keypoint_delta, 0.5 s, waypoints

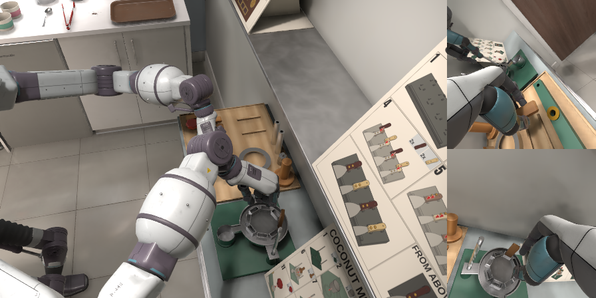R 114 828 523, 8 100 -1, 98 -8 -21, 13, tips 21 35 153, 23 82 155, 9 55 89. L -10 932 758, 26 96 7, -23 0 97, 21, tips 21 -36 153, 30 -77 155, 5 -78 154. Base. Camera 1027, 1 76 65, 100 -2 0

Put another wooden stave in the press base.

R372477554495500496505499514t500499500i500500500m500500504 L404510403638398514631397542t501487497i500509497m500504498 B500500500
